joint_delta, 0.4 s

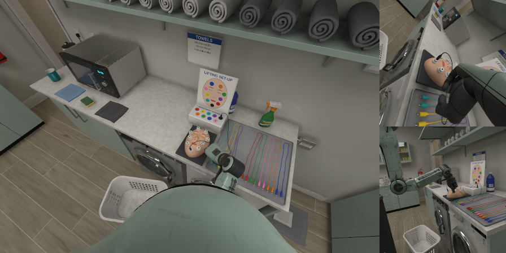R joints 25 -7 116 32 -76 -73, 511 -86 102, 27 -20 -94, 73 68 7, 4, tips 22 40 129, 24 74 131, 8 52 89, -13 49 80. Torso joints 839. Base. Camera 104 8 911, 60 7 -80, 11 -99 0

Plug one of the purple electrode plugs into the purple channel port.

R516504498429512666499t500500500i500500500m500500500r500500499 B500500500
